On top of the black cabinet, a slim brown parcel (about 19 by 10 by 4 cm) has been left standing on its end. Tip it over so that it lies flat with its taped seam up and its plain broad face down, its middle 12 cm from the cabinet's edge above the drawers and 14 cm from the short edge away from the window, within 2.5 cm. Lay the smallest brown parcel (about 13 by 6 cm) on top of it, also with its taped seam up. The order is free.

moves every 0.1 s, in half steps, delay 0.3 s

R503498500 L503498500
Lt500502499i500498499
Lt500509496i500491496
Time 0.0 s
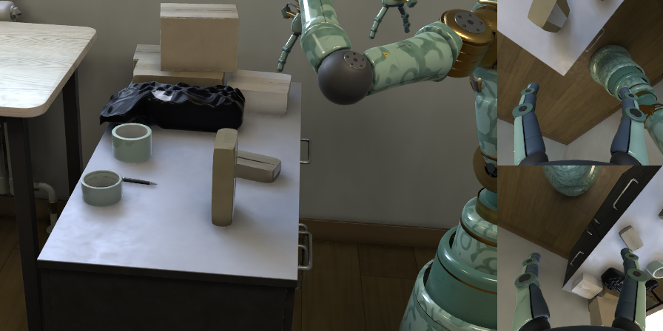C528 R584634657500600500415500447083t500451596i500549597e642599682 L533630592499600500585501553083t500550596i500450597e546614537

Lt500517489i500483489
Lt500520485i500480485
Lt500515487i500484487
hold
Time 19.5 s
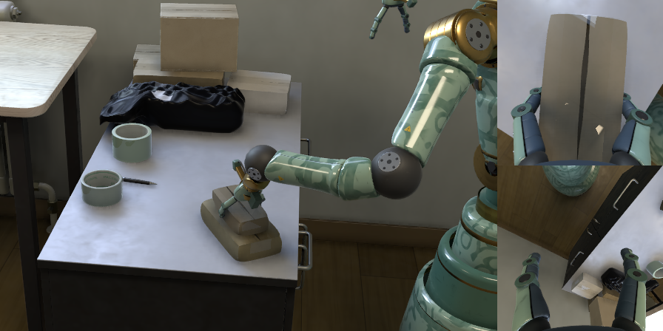C528 R584634657500600500415500447083t500450596i500549597e642598682 L506706584477586545589500545062t500539596i500465597e571656535

hold
hold
L502498501
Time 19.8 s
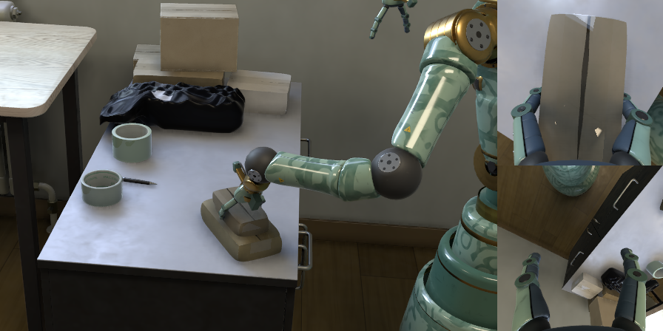C528 R584634657500600500415500447083t500450596i500549597e642598682 L506706584477587545589500545062t500539596i500465597e571656535

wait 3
Lt500496501i500505500
Lt500499500i500500501
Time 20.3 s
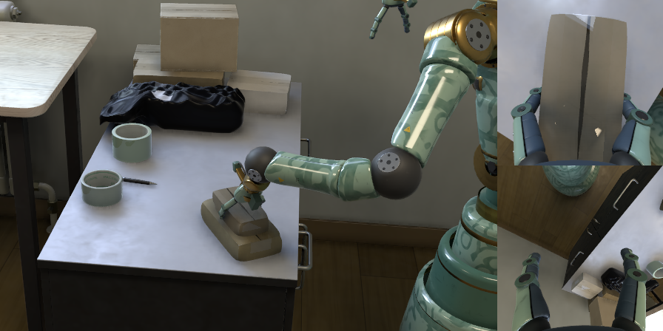C528 R584634657500600500415500447083t500450596i500549597e642598682 L506706584477587545589500545063t500539596i500465597e570656535

Lt500502500i500498500
Lt500504500i500496500
Lt500508500i500492500
Lt500505500
Lt500502500
hold
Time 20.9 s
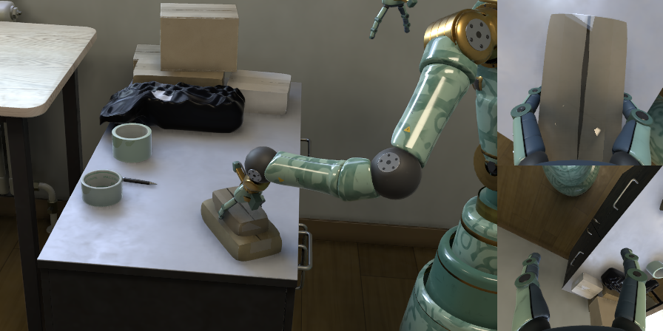C528 R584634657500600500415500447083t500450596i500549597e642598682 L506706584477587545589500545069t500542596i500462597e570656535

L503488500t500500501i500498499
L503468500t500501500
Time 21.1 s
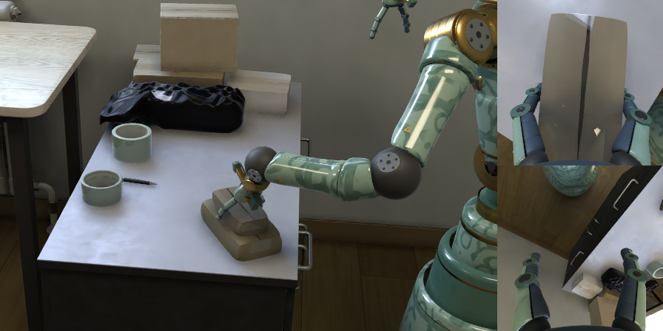C528 R584634657500600500415500447083t500450596i500549597e642598682 L506706584477587545589500545079t500546596i500456597e570656535

L506446499t500502500i500497500
L511428499
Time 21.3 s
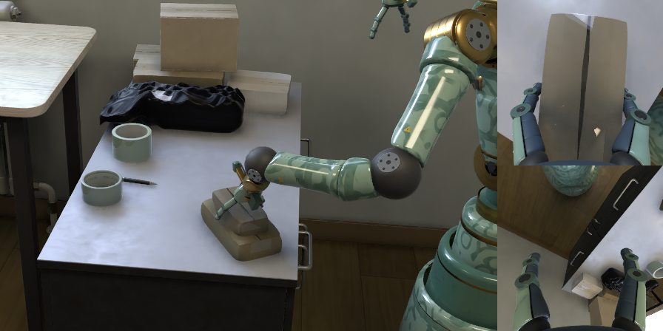C528 R584634657500600500415500447083t500450596i500549597e642598682 L506706584477587545589500545079t500546596i500456597e571655535

L523420500t500503500i500497500
L538420500t500502500
